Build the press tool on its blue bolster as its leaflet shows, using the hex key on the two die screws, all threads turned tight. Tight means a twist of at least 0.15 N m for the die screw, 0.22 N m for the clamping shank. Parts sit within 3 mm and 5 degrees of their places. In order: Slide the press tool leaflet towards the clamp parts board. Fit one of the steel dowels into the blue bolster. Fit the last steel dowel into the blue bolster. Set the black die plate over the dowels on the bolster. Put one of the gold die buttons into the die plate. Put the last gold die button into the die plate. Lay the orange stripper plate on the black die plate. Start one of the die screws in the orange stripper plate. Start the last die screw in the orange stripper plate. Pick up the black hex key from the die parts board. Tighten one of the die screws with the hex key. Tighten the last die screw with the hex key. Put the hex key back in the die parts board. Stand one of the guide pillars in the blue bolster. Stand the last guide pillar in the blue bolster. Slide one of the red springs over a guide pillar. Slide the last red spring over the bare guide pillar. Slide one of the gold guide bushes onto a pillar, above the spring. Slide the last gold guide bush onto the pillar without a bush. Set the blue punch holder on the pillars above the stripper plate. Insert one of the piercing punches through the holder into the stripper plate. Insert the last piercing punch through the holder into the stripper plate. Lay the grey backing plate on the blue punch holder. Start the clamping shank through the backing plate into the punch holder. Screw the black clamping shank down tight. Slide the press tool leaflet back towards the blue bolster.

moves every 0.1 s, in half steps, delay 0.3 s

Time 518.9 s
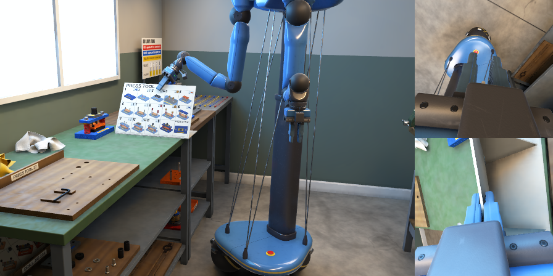C514 R431575803442575468519550584007e534565801 L587602632500600500400500497021e597565708

R493490453499472502500
R492494451499470502500
R489496451499470502500
R487498452498470499500
R485498451498470499500
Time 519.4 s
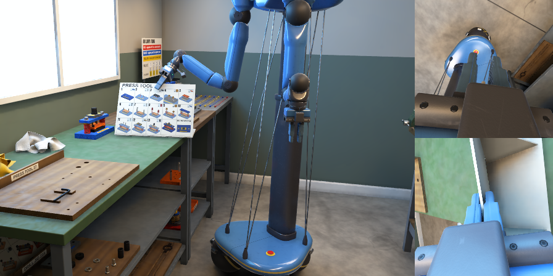C514 R429573794449575459503550587007e529564802 L587602632500600500400500497021e597565708

R484498453499472502500
R483496450499472502500
R484498453500470500500
R482496452499470502500
R480496451497470501500
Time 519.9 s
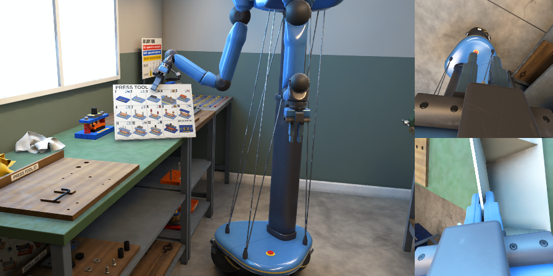C514 R425573781463575445478550584007e519562802 L587602632500600500400500497021e597565708

R480498451498470499500
R478498452500472500500
R476498451500472500500
R476496451500470500500
R476496451497470501500
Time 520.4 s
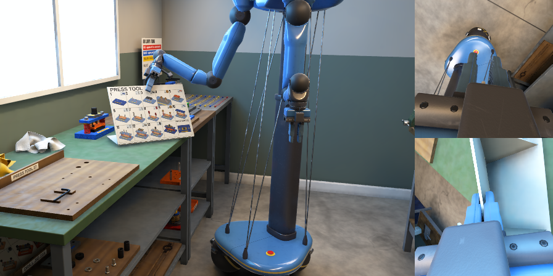C514 R420573767480575437454550573007e506558801 L587602632500600500400500497021e597565708

R473498452497472501500
R472498454500472500500
R471496451500470500500
R471496451500470500500
R471498453500472500500
